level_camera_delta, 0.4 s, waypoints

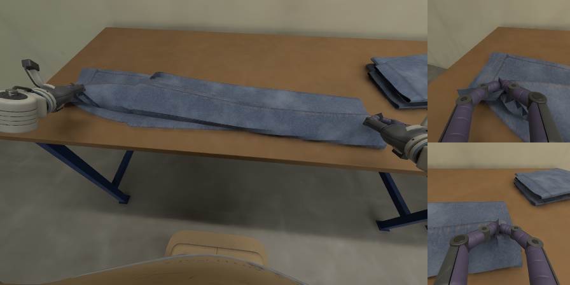R 440 340 316, 25 42 87, 96 0 -27, 0, tips 0 -9 143, 0 7 143. L -444 342 454, -22 42 88, 97 0 25, 0, tips 0 11 145, 0 -5 144. Base. Head 6 54. Camera 1210, 0 81 58, 100 0 0

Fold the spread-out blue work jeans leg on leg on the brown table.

R503465514500500500500t500526484i500464474 L501477508499500500500t500485493i500517491 B499500500
